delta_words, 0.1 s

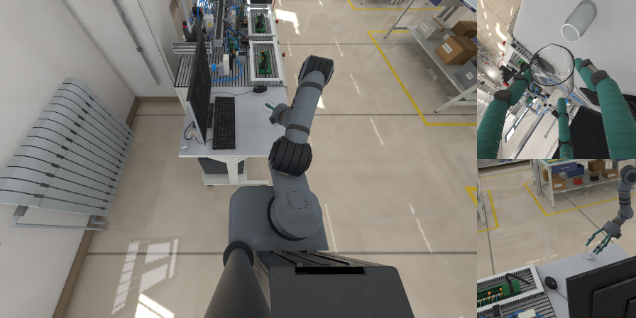R 216 761 708, -11 60 80, 0 80 -60, 82. Camera 887, 0 90 43, 100 0 0

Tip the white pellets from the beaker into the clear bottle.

R right 3 down 6 away 6 tipnear 1 cw 5 tipleft 8 close 8
